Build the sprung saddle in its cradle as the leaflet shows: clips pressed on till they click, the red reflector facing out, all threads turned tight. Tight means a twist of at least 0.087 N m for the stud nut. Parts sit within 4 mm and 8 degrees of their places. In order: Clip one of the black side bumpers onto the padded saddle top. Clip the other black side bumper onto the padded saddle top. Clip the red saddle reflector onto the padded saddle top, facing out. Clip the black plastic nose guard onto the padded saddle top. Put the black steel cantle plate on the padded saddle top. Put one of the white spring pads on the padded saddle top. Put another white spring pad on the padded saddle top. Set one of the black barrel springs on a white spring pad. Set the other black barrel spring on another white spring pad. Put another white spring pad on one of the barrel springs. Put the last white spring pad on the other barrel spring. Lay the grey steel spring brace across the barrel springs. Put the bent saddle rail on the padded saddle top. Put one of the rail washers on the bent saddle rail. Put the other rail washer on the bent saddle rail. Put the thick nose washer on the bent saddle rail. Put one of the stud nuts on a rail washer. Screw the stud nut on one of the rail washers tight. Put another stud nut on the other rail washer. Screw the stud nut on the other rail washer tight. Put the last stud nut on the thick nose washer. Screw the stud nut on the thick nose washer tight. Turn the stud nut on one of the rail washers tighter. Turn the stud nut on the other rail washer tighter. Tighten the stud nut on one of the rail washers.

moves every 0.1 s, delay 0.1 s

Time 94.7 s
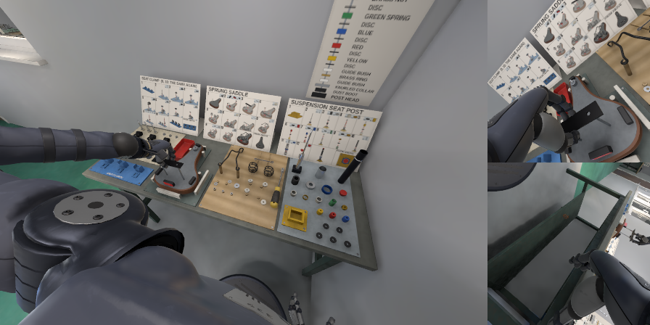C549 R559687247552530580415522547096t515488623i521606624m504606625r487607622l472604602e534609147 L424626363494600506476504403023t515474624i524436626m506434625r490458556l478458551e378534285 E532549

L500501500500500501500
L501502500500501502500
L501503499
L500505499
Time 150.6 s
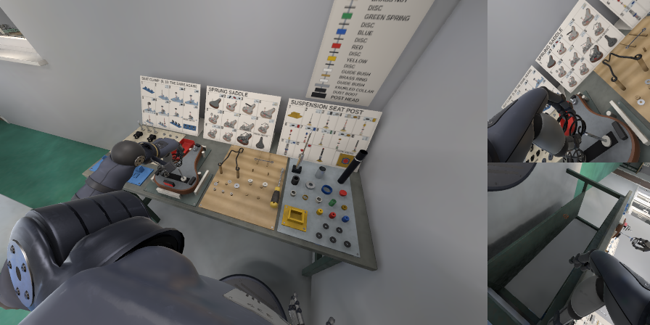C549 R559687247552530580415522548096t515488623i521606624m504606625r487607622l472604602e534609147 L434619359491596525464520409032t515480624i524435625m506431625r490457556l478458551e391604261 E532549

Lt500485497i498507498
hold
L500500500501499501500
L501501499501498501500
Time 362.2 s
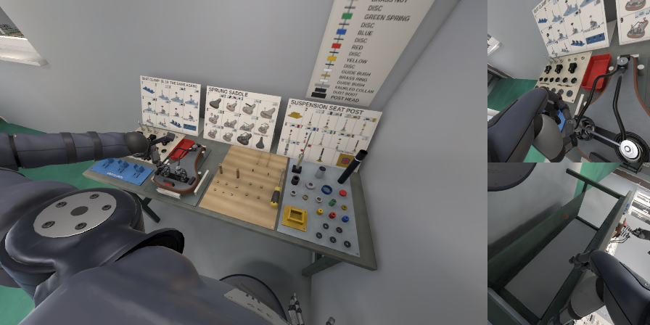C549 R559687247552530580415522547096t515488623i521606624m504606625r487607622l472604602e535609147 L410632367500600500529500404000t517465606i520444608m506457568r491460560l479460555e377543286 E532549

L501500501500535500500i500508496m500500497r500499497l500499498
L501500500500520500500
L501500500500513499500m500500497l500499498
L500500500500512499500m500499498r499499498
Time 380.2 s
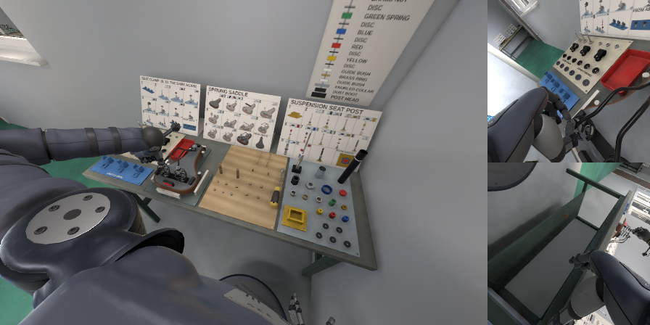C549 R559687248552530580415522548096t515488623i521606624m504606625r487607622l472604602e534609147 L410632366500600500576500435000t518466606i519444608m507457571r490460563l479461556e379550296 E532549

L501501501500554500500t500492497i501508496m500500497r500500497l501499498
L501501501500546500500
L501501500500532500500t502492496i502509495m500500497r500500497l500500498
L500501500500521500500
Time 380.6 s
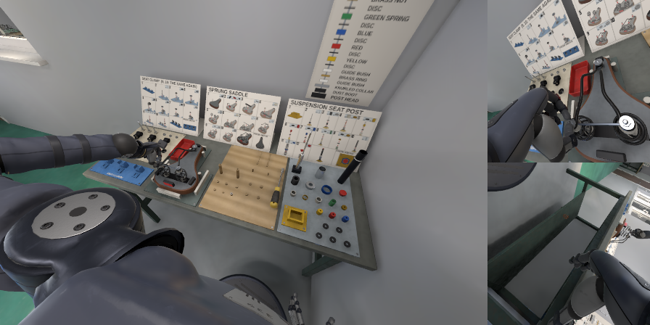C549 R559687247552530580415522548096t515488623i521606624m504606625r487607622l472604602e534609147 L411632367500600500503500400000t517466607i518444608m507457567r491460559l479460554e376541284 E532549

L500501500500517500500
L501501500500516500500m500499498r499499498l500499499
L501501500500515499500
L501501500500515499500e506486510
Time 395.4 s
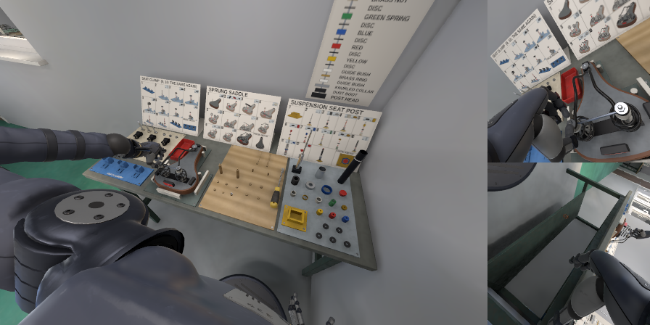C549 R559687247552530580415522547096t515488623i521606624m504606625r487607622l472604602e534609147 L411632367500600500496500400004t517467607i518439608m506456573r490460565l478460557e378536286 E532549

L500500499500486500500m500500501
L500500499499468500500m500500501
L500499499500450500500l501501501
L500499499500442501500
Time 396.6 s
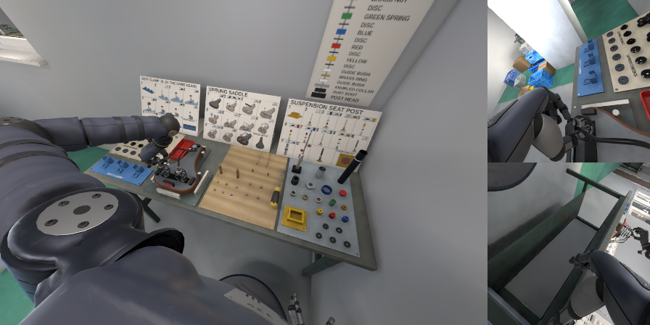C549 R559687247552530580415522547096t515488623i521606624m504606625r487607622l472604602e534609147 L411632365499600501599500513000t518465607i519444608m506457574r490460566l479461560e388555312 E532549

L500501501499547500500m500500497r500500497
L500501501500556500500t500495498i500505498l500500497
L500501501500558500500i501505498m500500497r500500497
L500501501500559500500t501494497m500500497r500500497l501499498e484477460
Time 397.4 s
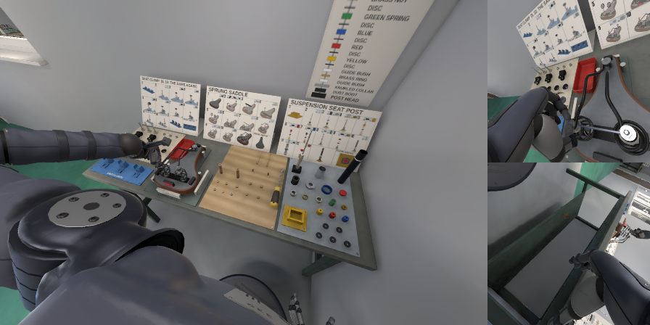C549 R559687248552530580415522548096t515488623i521606624m504606625r487607622l472604602e535609147 L411632367500600500511500401000t517466607i519445608m506456567r490460560l479460554e378537288 E532549

L500500500501520500500i501507496m500500497r500499498l500500498
L500500501500513500500
L500501501500511500500
L500501500500511500500m500499498r500499498l500499499e503494504
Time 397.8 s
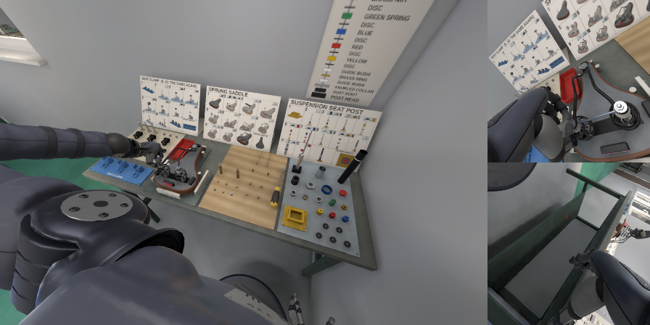C549 R559687247552530580415522548096t515488623i521606624m504606625r487607622l472604602e534609147 L411632367500600500489500401000t517465607i519445608m506456565r490459558l479460552e379533288 E532549

L500501500500511500500
L500501500500511500500
L500500501500511500500r499499499l500499499
L499500501500511500500
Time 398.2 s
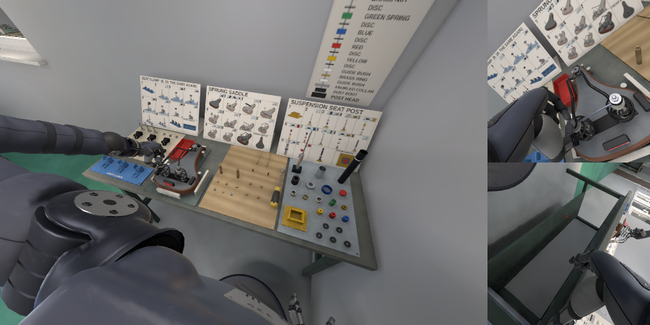C549 R559687247552530580415522548096t515488623i521606624m504606625r487607622l472604602e535609147 L411632367500600500473500404000t517465607i519445608m506455563r490458557l478459552e381529291 E532549

L500501501500508500500t501496498i501503498
L500501501500504500500t499500500i500499500r501501500l500501501
L499500500500499499500t500502500i500498500
L499500500500494500500t500503500i500497500
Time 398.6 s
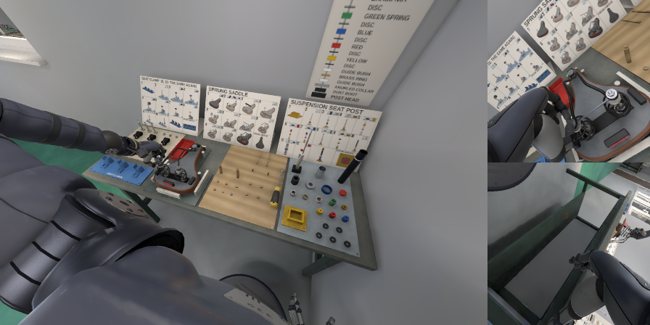C549 R559687247552530580415522548096t515488623i521606624m504606625r487607622l472604602e534609147 L411632367500600500463500407001t517466607i519445607m506455563r490458556l478459551e387522298 E532549

L500500500500490500500i499497500
L501500500500490500500t500500499i499496500m500501505r499500503l501500502
L500500500500490500500t500499500m500500506r499501503l501502503
L501500500500489500500m500500507r499501507l501501505
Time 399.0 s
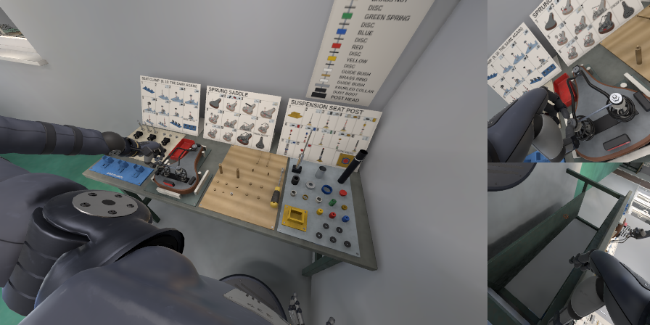C549 R559687247552530580415522548096t515488623i521606624m504606625r487607622l472604602e535609147 L411632367500600500478500402004t517467606i518440608m506456567r490459559l478460553e380531289 E532549

L501500500500489500500m500500506e495509493
L500499500500489500500m500501505l500500503
L499499499500489500500r500500502
L500500500500490500500r500500502l500500502
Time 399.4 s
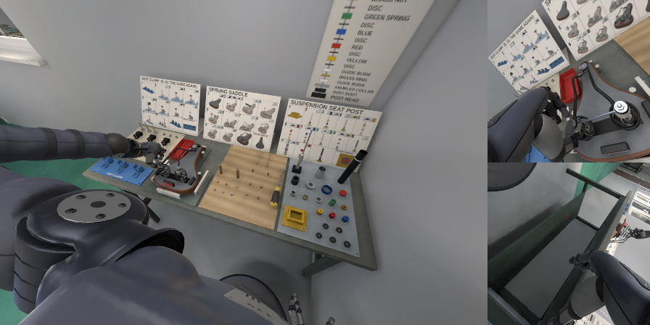C549 R559687247552530580415522547096t515488623i521606624m504606625r487607622l472604602e534609147 L411632367500600500495500400004t517467607i518439608m507457573r490460564l478461558e378535287 E532549

L500500500500484501500m500500501
L500500499500466501500r500500502
L500499499500450500500
L500499499500443500500
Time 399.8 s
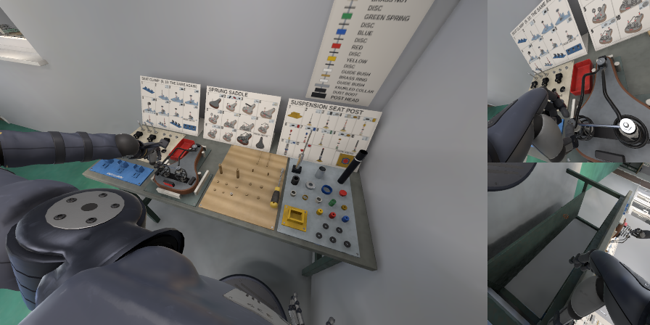C549 R559687247552530580415522548096t515488623i521606624m504606625r487607622l472604602e535609147 L411632367500600500540500408004t517467607i518439608m507457574r490460566l478460559e378542289 E532549

L500500499500441500500
L501501498500441501500
L501501498499442501500t500495500i500505500
L501502498499444500500
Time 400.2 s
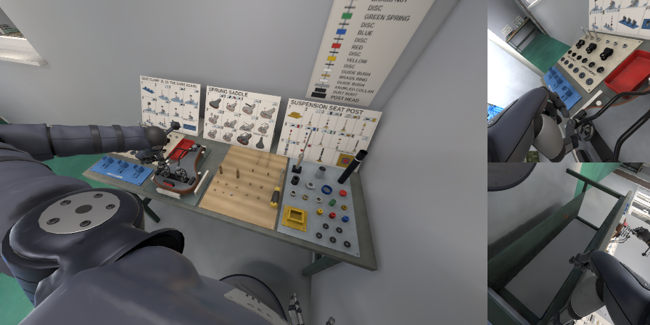C549 R559687247552530580415522547096t515488623i521606624m504606625r487607622l472604602e534609147 L411632366500600501596500471003t517466607i518440608m507457574r490460566l478460559e384551305 E532549

L502502498499452500500i501505500
L501501499499472500500t501502499i501505500
L500501500499496500500t501502499i500501500
L499501501499525500500t501498498i501503498m500500499r500499498l501500499
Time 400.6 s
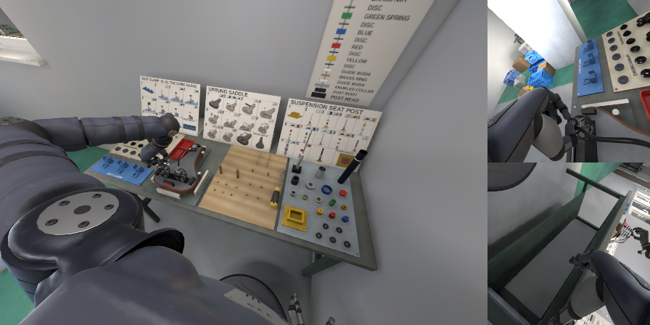C549 R559687247552530580415522547096t515488623i521606624m504606625r487607622l472604602e534609147 L411632365500600501599500513000t518466606i519444608m507457574r490460566l478460559e388555312 E532549

L499501501499546500500m500500497r500500497l501500498
L500501501500556500500t500496498i500504498
L500500501500558500500t500495498i500505498m500500497r500500497l500500498e480479460
L500500501500559500500m500500497r500500497l500500498
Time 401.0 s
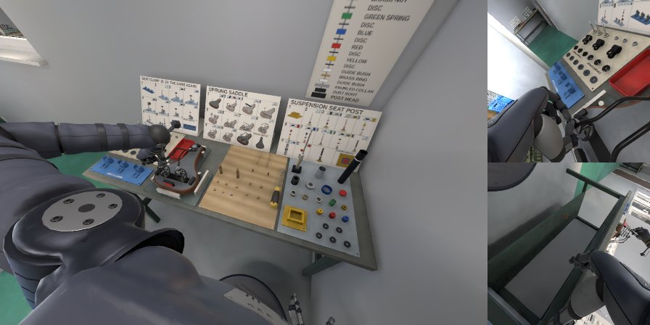C549 R559687247552530580415522548096t515488623i521606624m504606625r487607622l472604602e534609147 L411632366500600500581500441000t518466606i519444608m507457571r490460563l479460557e381548300 E532549

L500501501500559500500t500493497i501506497m500500497l500500498
L500501501500559500500t501492497i501507497m500500497r500500497l500499498
L500500501500552500500e497479479
L500500501500534500500t502491496i502508496m500500497r500499497l501499498
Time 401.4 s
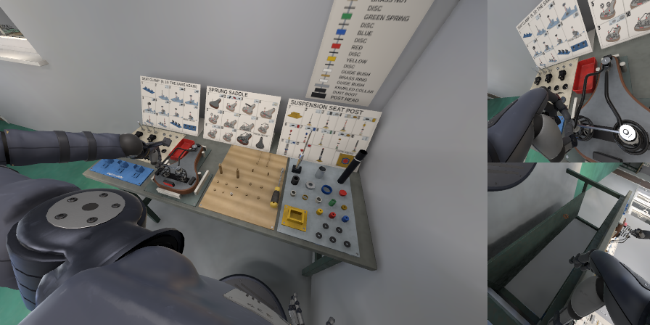C549 R559687248552530580415522548096t515488623i521606624m504606625r487607622l472604602e534609147 L411632367499600500511500401000t517465607i519444608m507457567r490460560l478460554e377538287 E532549

L499501501500518499500
L499501500500511499500t502491495m500500497r500499498l500499498
L500501500500510500500
L500501501500509500500
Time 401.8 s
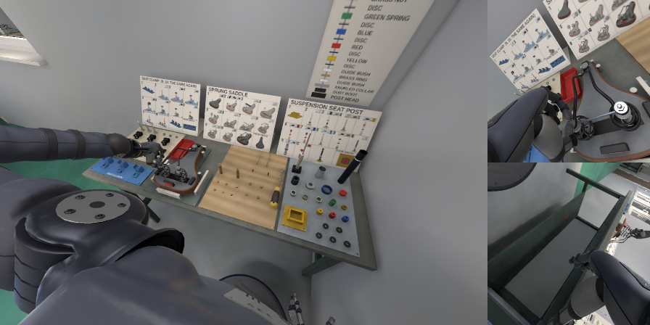C549 R559687247552530580415522548096t515488623i521606624m504606625r487607622l472604602e534609147 L411632367499600500489500401000t517465607i520445608m507457564r490459558l478458552e378534287 E532549

L500500501500509500500m500499499r500499499l500500498
L500500501500509500500e503492504
L500501500500510499500
L499500500500510499500t503491495i500507496m500499499r500499499
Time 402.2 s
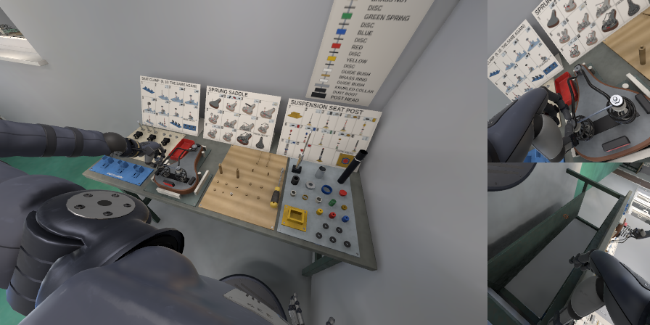C549 R559687247552530580415522548096t515488623i521606624m504606625r487607622l472604602e534609147 L411632367500600500475500403000t517465607i520445608m507456563r490458557l478458551e380530290 E532549

L499500500500509500500
L500500501500508501500
hold
hold
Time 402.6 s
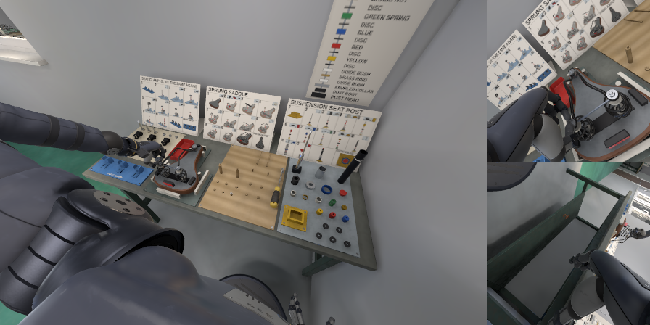C549 R559687247552530580415522548096t515488623i521606624m504606625r487607622l472604602e534609147 L411632367499600500464500407001t518466607i519445608m507455562r490457556l478458550e386523297 E532549

L500501501500500499500
hold
hold
hold
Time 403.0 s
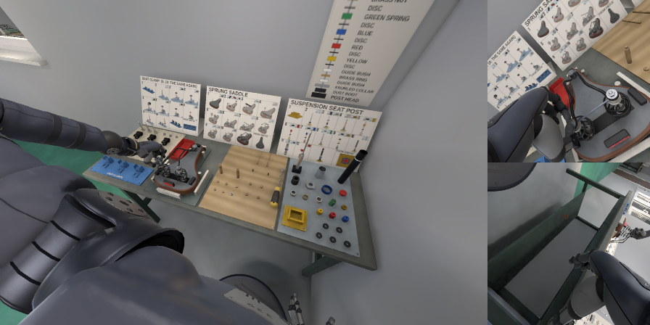C549 R559687247552530580415522548096t515488623i521606624m504606625r487607622l472604602e534609147 L411632367500600500464500407001t518466607i519445608m507455562r490457556l478458550e387522299 E532549

L500500500500501500500t501494497i500504498
Lt500498499i500501499
L499499500500498500500t500501500i500499500
L500500500500494500500t500503500i500497500
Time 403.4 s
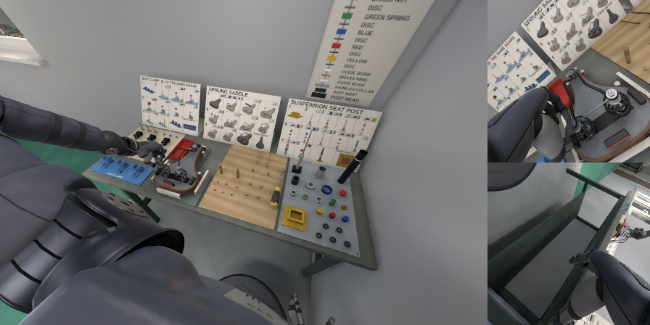C549 R559687247552530580415522548096t515488623i521606624m504606625r487607622l472604602e534609147 L411632367500600500464500407001t518466607i519445607m507455562r490457556l478458550e386522298 E532549

L501500499500492500500i500497500
L501500499500492500500t500501500i499495500m500501503r500501502l500501502
L500500500500492500500t500499500m500502507r500501504l501502505
L501500500500492500500m500502508r500503505l500501504
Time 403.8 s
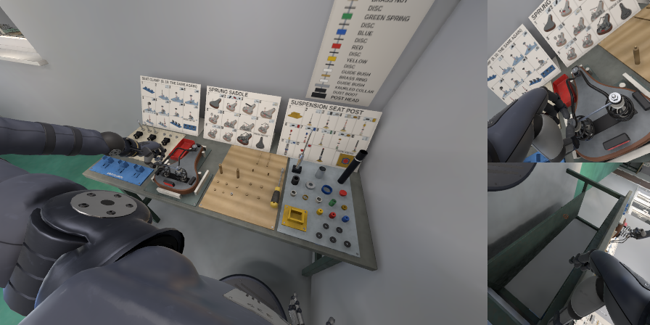C549 R559687247552530580415522547096t515488623i521606624m504606625r487607622l472604602e535609147 L411632367500600500474500403005t518468607i518441607m507456564r490458557l478459551e381530290 E532549

L501500500500492501500m500501507r500501506l501501506
L499500500500491501500m499499505e497506496
L499500500500491500500m500500502r500499503l501501504
L500500500500492500500m500500502r500500502l500500502
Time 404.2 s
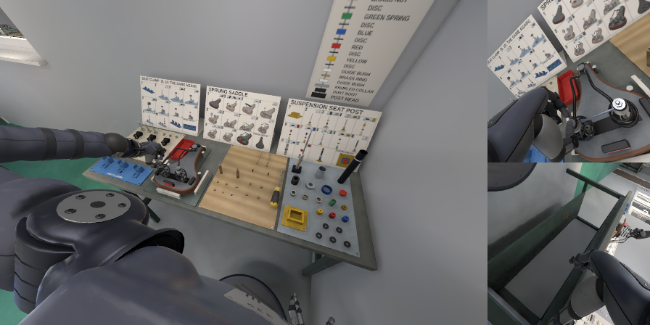C549 R559687247552530580415522547096t515488623i521606624m504606625r487607622l472604602e535609147 L411632367500600500487500401004t518467607i518439608m506457572r490460564l479461558e378535287 E532549

L501499500500492500500m500500502r500500502
L500499500500492500500
L500500499500491500500
L500500499500475500500
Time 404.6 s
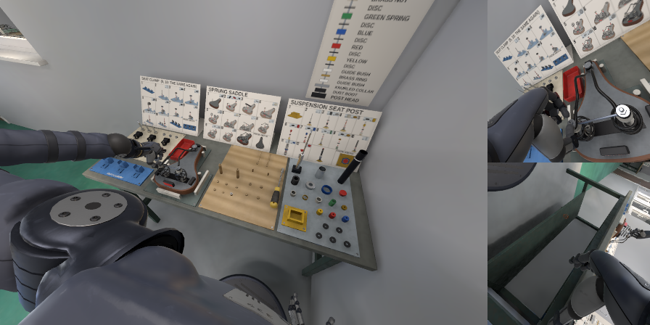C549 R559687247552530580415522548096t515488623i521606624m504606625r487607622l472604602e534609147 L411632367500600500499500400004t518467607i518439608m506457574r490459566l479461559e377537286 E532549

L500500499500456500500
L500499499500444500500
L500499499500441500500
L501500499500441501500
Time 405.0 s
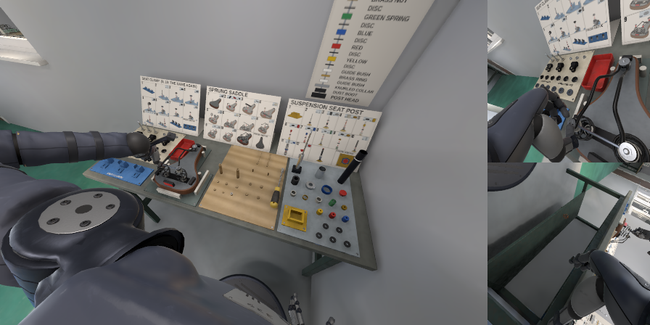C549 R559687247552530580415522548096t515488623i521606624m504606625r487607622l472604602e534609147 L411632366501600501569500427004t518467607i518439608m506457574r490459566l479461559e379546295 E532549

L501501499499441501500t500498500i500502500
L501502498499443500500t500495500i501505500
L502501498499446500500
L502501498499463500500t500499500i501505500
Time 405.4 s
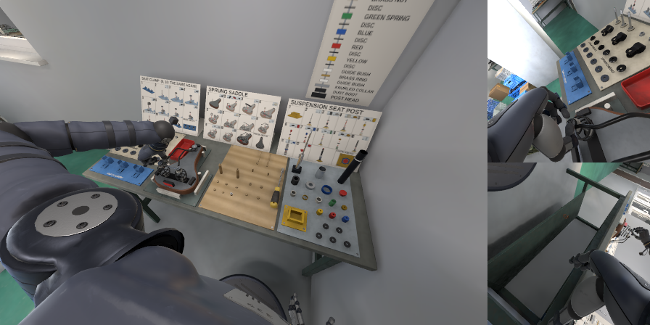C549 R559687247552530580415522547096t515488623i521606624m504606625r487607622l472604602e534609147 L411632365500600501600500502000t517465607i519443608m506457574r490459566l479461559e387554310 E532549

Lt500503499i500505500
L499501500499514500500t500501498i500502499m500500499
L499501501499540500500t500498498i500503498m500500497r500500498l500500498
L500501501500554500500r500500497
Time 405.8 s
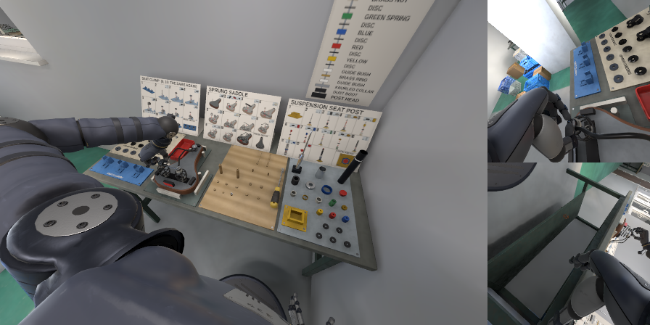C549 R559687247552530580415522547096t515488623i521606624m504606625r487607622l472604602e534609147 L411633366500600500599500488001t517466606i519444608m506457573r490459565l479461559e386553309 E532549

L500500501500557500500t501495498i501504498m500500497l500500497e480483462
L500500501500558500500t501495498i501505498m500500497r500500497
L501500501500559500500t501494498i501506497m500500497r500500497l501499498
L501500501500559500500t501493497i501507497m500500497l501499498
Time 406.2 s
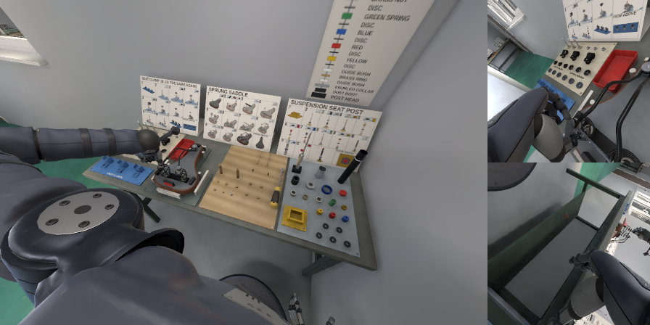C549 R559687247552530580415522548096t515488623i521606624m504606625r487607622l472604602e535609147 L411632366500600500565500424000t518466606i519444608m506457570r491459562l478461556e380547297 E532549

L501501501500557500500m500500497r499500497l501499498
L501500501501542500500t501492497i502508496m500500497l500500498e499484487
L500500501501523500500
L500500501500511499500t501492496m500500497r500499498l500500498
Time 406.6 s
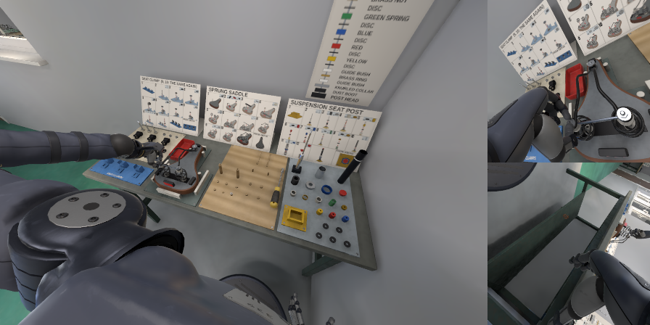C549 R559687247552530580415522547096t515488623i521606624m504606625r487607622l472604602e534609147 L411633367499600500501500400000t517465607i519444608m506457566r490460559l479460554e377538286 E532549

L501500500500508499500
L501501500500508500500
L501500501500508500500m500499499r500499498l500499499
L500500500500508500500
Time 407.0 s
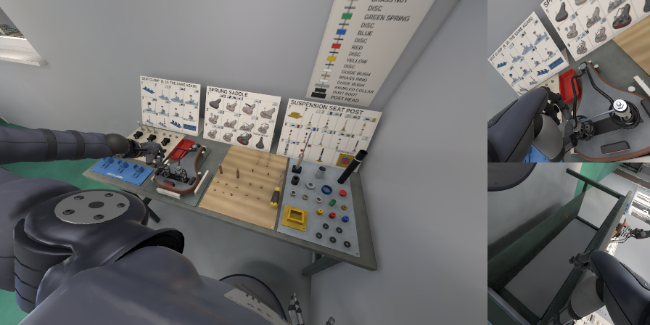C549 R559687247552530580415522548096t515488623i521606624m504606625r487607622l472604602e534609147 L411633367500600500486500401000t516465607i520445608m506456564r490459557l478459552e378535287 E532549

L500500500500508500500
L501500500500508500500
L501500500500508500500e505493508
L500500500500508500500
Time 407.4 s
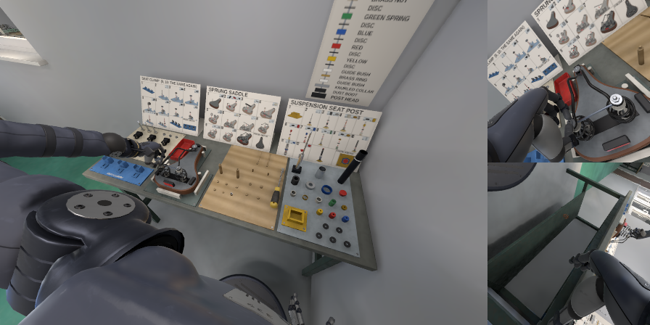C549 R559687247552530580415522548096t515488623i521606624m504606625r487607622l472604602e534609147 L411633367500600500474500403000t516465606i520445608m506456563r490458556l478459551e380531290 E532549

L499500500500508500500
L500500501500508500500t502493497i500506496r500499500
L500500501500506500500t501497499i500502499
Lt499501500i500499500r500501500
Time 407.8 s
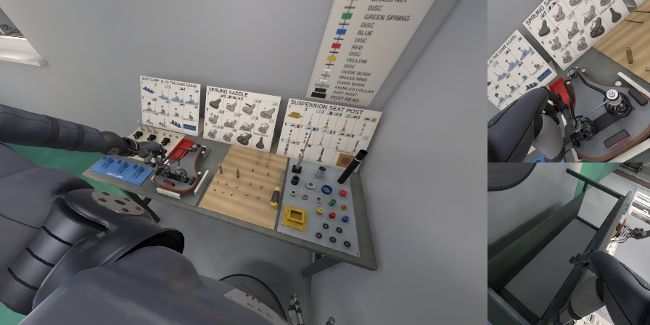C549 R559687247552530580415522548096t515488623i521606624m504606625r487607622l472604602e534609147 L411632367500600500463500407001t517466607i519445608m506456563r490457556l478459551e387522298 E532549

L498500500500498500500t499502500i500498500r500501500
L498500499500495500500t499503500i500496500
L501500499500494500500t500502500i500495500m500500502r500500501l500501501
L502501499500494500500t501500500i499496500m500501506r500501502l500501504
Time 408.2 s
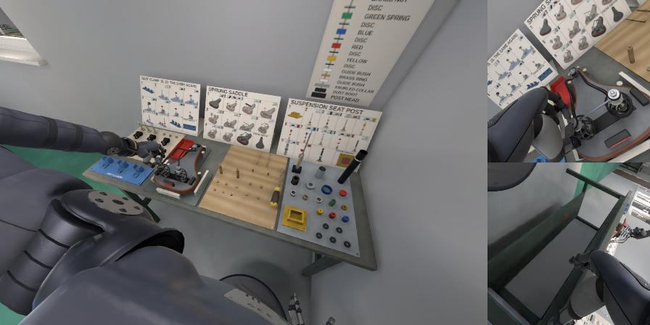C549 R559687247552530580415522548096t515488623i521606624m504606625r487607622l472604602e535609147 L411632367500600500468500405005t516468607i520441608m506456564r490458556l478459552e382528292 E532549

L501500500500493500500i499498500m500500506r500501506l500501503
L501500501500493500500t501499500m500500506r500501504l501502504
L501500500499493500500m500500505l501502503
L500500499499493500500m500500504r500500502l501501503
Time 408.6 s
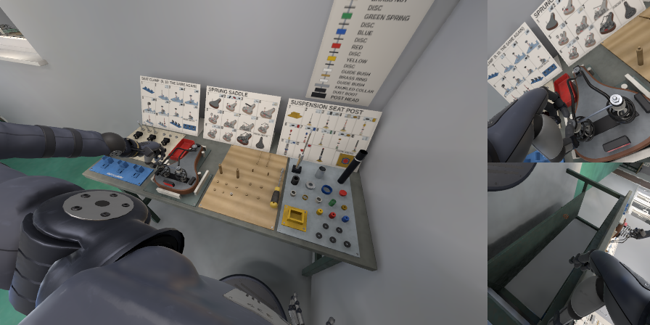C549 R559687247552530580415522547096t515488623i521606624m504606625r487607622l472604602e534609147 L411632367500600500478500402004t517467607i519439608m506456571r490460561l479461556e379533288 E532549

L499500499500493501500m500500503
L500500500501493501500r500500502l500500502
L500500500500493500500r500500502
L500499500500494500500r500500502
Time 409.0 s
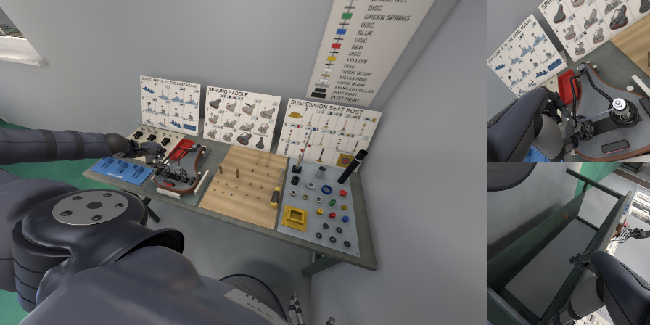C549 R559687247552530580415522547096t515488623i521606624m504606625r487607622l472604602e534609147 L411632367500600500488500401004t517467607i519439608m506456574r490460563l479461558e378536286 E532549

L500499500500494500500r500500502
L500500500500493500500l500499501
L500500500500493500500
L500500500500493500500
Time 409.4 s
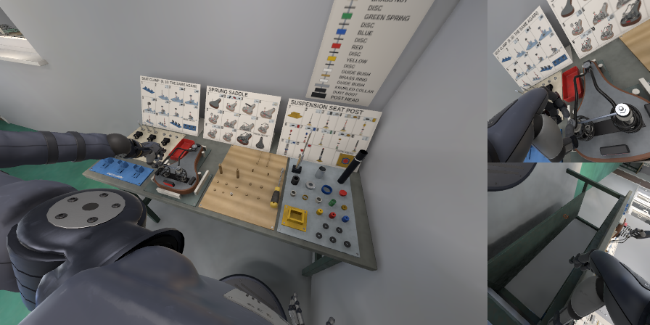C549 R559687247552530580415522548096t515488623i521606624m504606625r487607622l472604602e534609147 L411632367500600500499500400004t517467607i519439608m506456574r490460566l478461560e377538285 E532549

L500500499500480500500
L500500499500460500500
L500499499500447500500
L500499499500442500500
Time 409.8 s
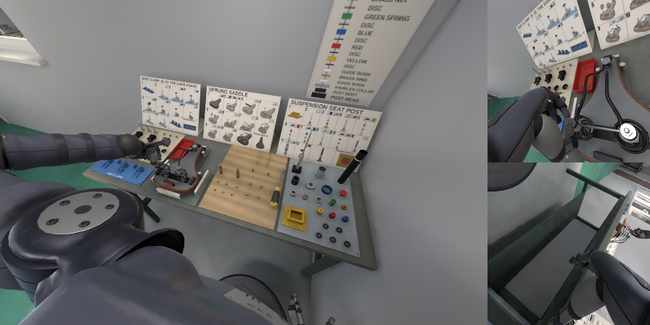C549 R559687247552530580415522548096t515488623i521606624m504606625r487607622l472604602e535609147 L411632366500600500547500412004t517467607i519439608m506456574r490460566l478461560e377545290 E532549

L500500499500441500500
L501501498499441501500i499501500
L501501498499442501500t500495500i500505500
L502501499499444500500
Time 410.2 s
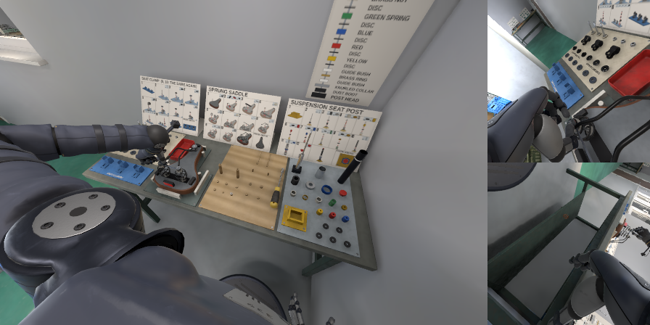C549 R559687247552530580415522548096t515488623i521606624m504606625r487607622l472604602e534609147 L411632366500600501598500479003t517466607i518440608m506456574r490460566l478461560e384552306 E532549

L502501499499459500500i501505500
L501501499499480501500t501502499i501505499
L499501499499509500500t501501498i500503498
L499501500499536500500t501497497i500505497m500500498r500500498l501500498
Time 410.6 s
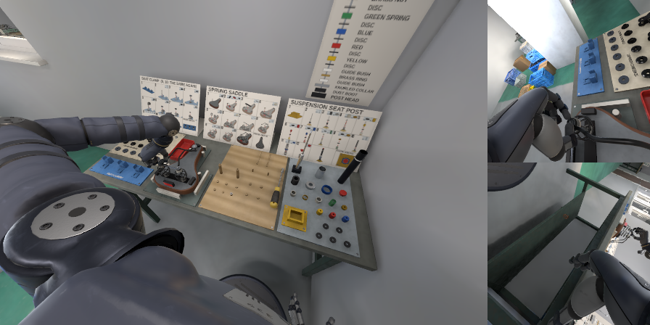C549 R559687247552530580415522547096t515488623i521606624m504606625r487607622l472604602e534609147 L411632365500600501600500509001t517466606i519444608m506456574r490460566l478461560e388555312 E532549

L500501501500551500500t501493496i501507496m500500497r500500497
L500500501500556500500m500500497l501500497
L500500501500559500500t501492496i502508496m500500497r500500497e481482458
L500500501500560500500m500500497r500500497l501500497
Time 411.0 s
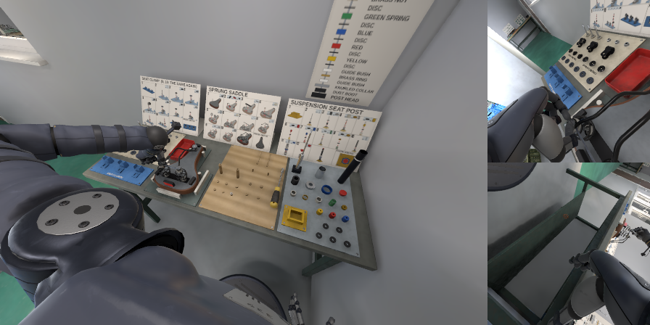C549 R559687247552530580415522548096t515488623i521606624m504606625r487607622l472604602e534609147 L411633366500600500576500435001t518466606i519444608m507456571r490460563l479461557e380548298 E532549

L501500501500559500500m500500497
L501501501500558500500m500500497r500500497l500500498
L501500501500546500500m500500497l500500498
L501500501501528499500
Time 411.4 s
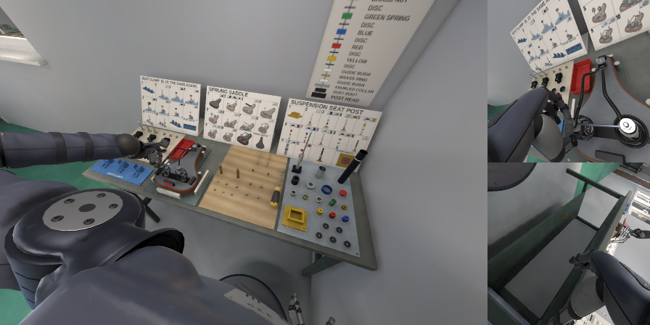C549 R559687247552530580415522548096t515488623i521606624m504606625r487607622l472604602e535609147 L411632367499600500512500401000t517465606i520444608m507456567r491460560l479460555e377541287 E532549

L501500501500515499500m500500497r499499498l500499498
L501500501500511500500
L501500500500511500500e501495501
L501500500500511500500m500499498r500499499l500499498
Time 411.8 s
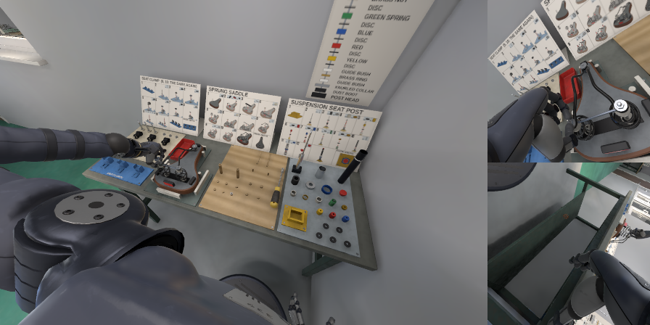C549 R559687247552530580415522548096t515488623i521606624m504606625r487607622l472604602e535609147 L411632367499600500488500401000t517466606i520444608m507456564r490459558l479459553e378536287 E532549

L501500500500511500500
L501500500500511500500
L501500499500511499500r500499499e509484513
L501500500500510499500
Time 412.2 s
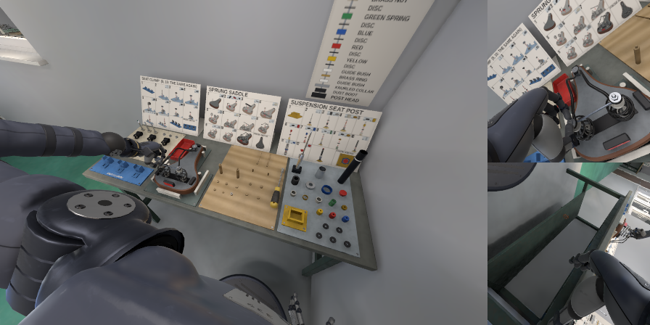C549 R559687247552530580415522548096t515488623i521606624m504606625r487607622l472604602e534609147 L411633367500600500470500405001t517465606i520444608m507455563r490458557l478459551e381530291 E532549

L500500501500507500500
L500500501
Le500500501
L500500501500500500500e498503498
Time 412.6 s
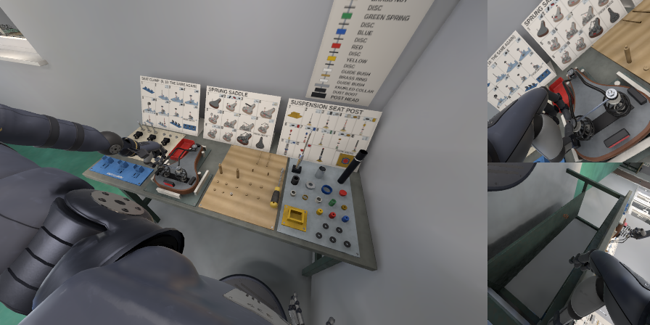C549 R559687247552530580415522547096t515488623i521606624m504606625r487607622l472604602e534609147 L411633367500600500464500407001t517466606i520445608m507455563r490458556l478459551e384525296 E532549

hold
hold
hold
L499500501500501500500t502493497i500507496r500499500e496504495
